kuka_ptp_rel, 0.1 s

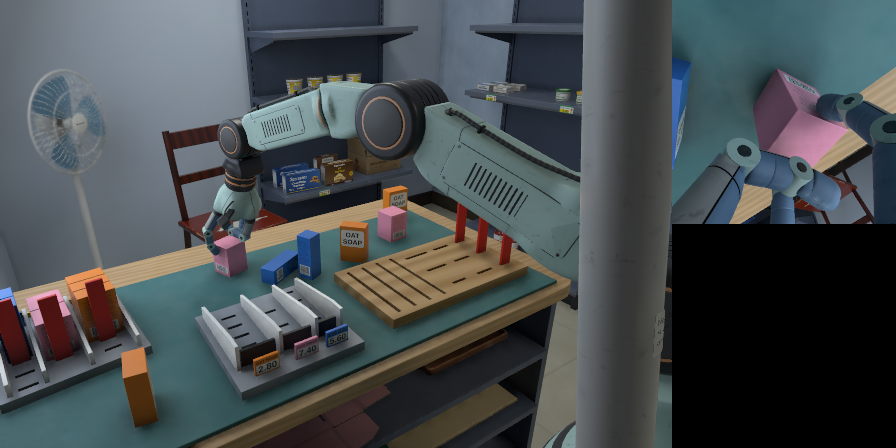R joints -15 51 48 -2 57 -3, 694 191 932, 25 8 -96, 92 30 27, 50, tips 0 28 102, 32 17 149, -31 16 148. Torso joints 246. Base. Camera -195 536 1378, 76 -52 -40, -57 -82 -3

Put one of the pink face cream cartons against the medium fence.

PTP_REL {A1 -0.10, A2 -0.80, A3 -0.48, A4 -0.03, A5 1.27, A6 0.07}
GRIP(35.4)
